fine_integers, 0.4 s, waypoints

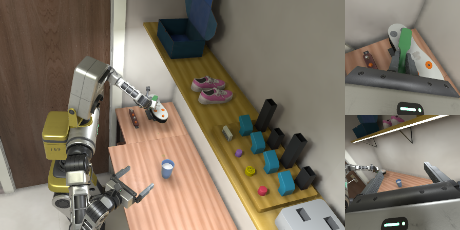R 299 -360 1300, 68 73 -7, 73 -68 2, 110. L 412 523 925, 31 69 -66, 91 -41 0, 18. Base. Camera 226 -1117 2315, 15 73 -66, 99 -8 14
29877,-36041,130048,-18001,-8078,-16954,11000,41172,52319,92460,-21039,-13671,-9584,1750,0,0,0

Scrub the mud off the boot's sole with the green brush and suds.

29969,-35985,130045,-18009,-8081,-16947,11000,42730,46494,92065,-21181,-13721,-9399,0,2,1,0
